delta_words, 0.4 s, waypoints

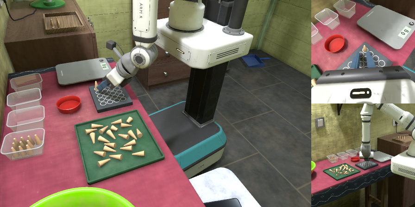R -175 461 678, -68 69 24, 34 1 94, 19. Base. Camera 506, 2 62 78, 100 -4 0

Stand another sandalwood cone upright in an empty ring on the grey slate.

R right 50 up 10 near 90 tipnear 24 ccw 3 tipright 27 B500500500
